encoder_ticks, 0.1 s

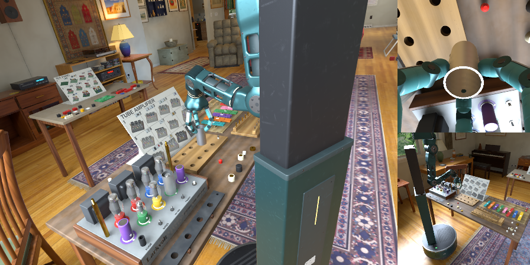R joints -19 -14 121 -23 -74 -146, 350 48 192, 1 -1 -100, -96 27 -1, 35, tips 0 -26 152, 23 13 152, -22 13 151. Torso joints 842. Base. Camera -458 447 627, 80 -39 -45, -49 -86 -12
1833,1889,3429,1789,1210,387,35,0,-26,152,23,13,152,-22,13,151,842,0,0,2048

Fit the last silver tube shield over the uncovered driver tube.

1674,1886,3470,1755,1147,442,21,0,-13,147,7,3,145,-9,5,145,842,0,0,2048
